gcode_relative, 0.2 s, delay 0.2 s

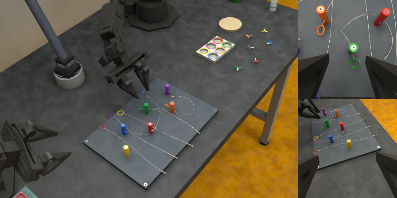R 306 -329 193, 30 76 -58, 91 -40 -6, 66. L 306 -1 72, 48 -9 -87, -19 -98 0, 42. Camera 759 -598 819, -40 56 -72, 85 52 -7

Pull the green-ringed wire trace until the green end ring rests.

T2 G91 G1 X-4.6 Y-3.0 Z-2.6 A-0.2 B-0.8 C-3.4 S45.1
